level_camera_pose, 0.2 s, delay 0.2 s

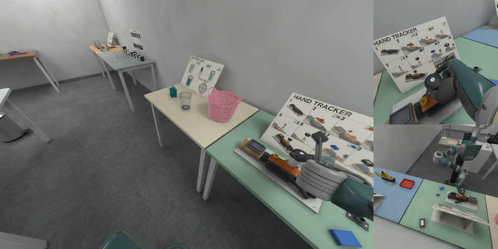R 446 415 286, 10 66 75, 99 -2 -11, 29, tips 20 18 124, 17 79 125, 6 45 63, -10 43 56, -22 42 51. Base. Camera 1351, 0 66 75, 100 0 0
R611604321510566575599498489029t500500500i500500500m500500500r500500500l500500500 B500500500

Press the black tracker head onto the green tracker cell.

R611604322510566575599498489032t500497500i500502500l501499499
